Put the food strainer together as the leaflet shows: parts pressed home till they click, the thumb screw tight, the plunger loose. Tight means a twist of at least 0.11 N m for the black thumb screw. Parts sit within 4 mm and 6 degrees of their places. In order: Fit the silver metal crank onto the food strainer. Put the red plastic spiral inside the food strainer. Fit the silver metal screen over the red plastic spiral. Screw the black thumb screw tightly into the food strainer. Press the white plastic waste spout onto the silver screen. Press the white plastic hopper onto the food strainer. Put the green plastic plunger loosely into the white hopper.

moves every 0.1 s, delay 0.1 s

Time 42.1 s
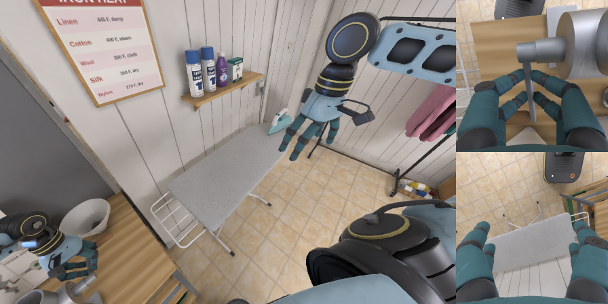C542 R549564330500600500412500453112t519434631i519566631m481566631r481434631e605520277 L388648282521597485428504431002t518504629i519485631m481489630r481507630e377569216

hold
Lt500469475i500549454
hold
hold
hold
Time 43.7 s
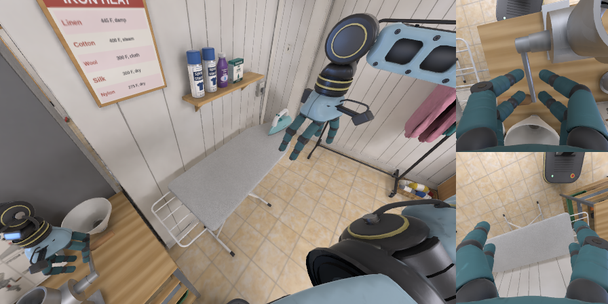C542 R550563331500600500412500453112t519434631i519566631m481566631r481434631e606520279 L386638285521597489422510439019t518517630i519482631m481482631r481517631e378566217

hold
hold
L486493497507513499500t500506500i500494500m500494500r500506500
L470486494513526497500t500518500i500482500m500482500r500518500
L456482489519536497500t500526500i500474500m500473500r500527500
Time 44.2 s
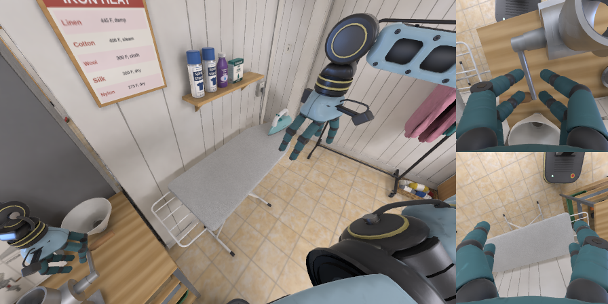C542 R550563331500600500412500453112t519434631i519566631m481566631r481434631e605520279 L383637285521597491417513446024t518520631i519480631m481480631r481519631e377566216

L449483485522539498500i500478500
L447486481525540501500
L449489477526539503500
L454491472527538505500
L459493468528537507500
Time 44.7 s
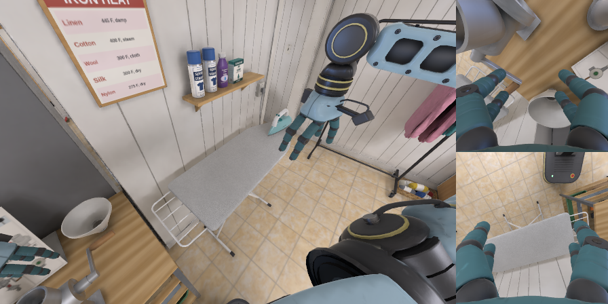C542 R550563331500600500412500453112t519434631i519566631m481566631r481434631e606520279 L362631279523597512403522505072t518544631i519456631m481456631r481544631e376563204

L467495469526533508500i500499500
L474496473522527509500
L482497481516520507500
L488497489511513505500
L494498495506507503500
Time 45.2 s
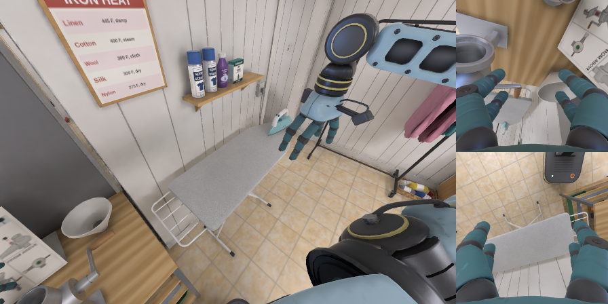C542 R550563331500600500412500453112t519434631i519566631m481566631r481434631e606520280 L350629269523591533413504549073t518544631i519455631m481455631r481545631e378560189

L498499498503503502500
hold
hold
hold
L501499499
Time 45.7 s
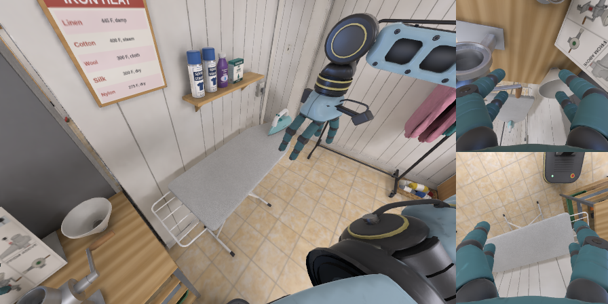C542 R550563331500600500412500453112t519434631i519566631m481566631r481434631e606520280 L349629268522591536415500552073t518544631i519455631m481455631r481545631e378559187

hold
L501499500
L502499500
L502499500
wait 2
B500501501
